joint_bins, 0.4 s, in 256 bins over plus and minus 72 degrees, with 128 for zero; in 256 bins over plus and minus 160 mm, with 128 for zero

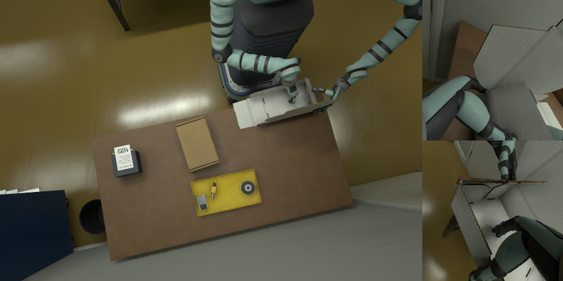R joints 31 13 -47 103 46 -106 69, 394 -2 744, -21 -10 -97, 89 38 -24, 76, tips 13 -3 104, 18 86 105, 3 85 105. L joints 60 57 -92 95 45 8 117, 473 94 793, -17 -93 -31, -90 2 43, 81, tips 13 8 103, 18 -87 105, 4 -89 105. Torso joints 236. Base. Camera 706 -438 1975, -13 3 -99, 22 97 0

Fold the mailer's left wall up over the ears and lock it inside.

128 128 128 128 128 128 128 245 128 128 128 128 128 128 128 128 128 96 121 170 138 118 88 128 207 129 127 129 128 128 128 127 129 128 128 128 128 128
